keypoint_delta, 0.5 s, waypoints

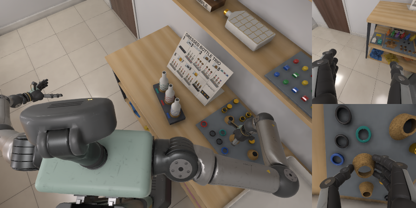R 447 1090 289, 1 100 0, 64 -1 77, 49, tips 0 -33 145, 23 28 146, 0 33 147, -23 28 146. L -726 1062 628, 49 56 67, 78 6 -62, 126, tips 0 76 145, 23 -74 146, 0 -73 147, -23 -74 147. Base. Camera 1155, -2 90 43, 100 3 0

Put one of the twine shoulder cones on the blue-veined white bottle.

R411421533529499500465501498t500508499i500496500m500490498r500496500 L500500500t500500500i500500500m500500500r500500500 B500500500
